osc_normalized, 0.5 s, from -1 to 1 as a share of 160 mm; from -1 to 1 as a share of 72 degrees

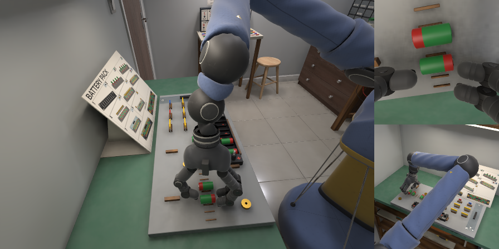R 771 -273 870, 13 22 -97, -74 67 5, 44, tips 0 -34 158, 15 33 160, -15 32 160. Base. Camera 930 -92 1332, -40 -66 -64, -83 55 -5

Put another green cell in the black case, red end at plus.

[0.003, 0.002, -0.025, 0.000, 0.000, 0.000, 0.63, 0.000, 0.045, -0.014, 0.000, -0.045, -0.012, 0.000, -0.043, -0.013, 0.000, 0.000, 0.000]
